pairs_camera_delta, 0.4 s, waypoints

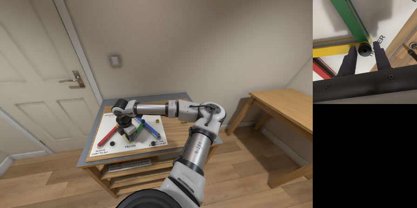R -156 194 601, 0 79 62, 76 40 -52, 33. Base. Camera 1380, 0 -79 -62

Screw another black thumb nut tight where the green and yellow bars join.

position x=+0 y=+0 z=+0 rotation rx=-0.1 ry=-43.5 rz=-34.3 | base forward=+0 left=+0 turn_left=+0.0
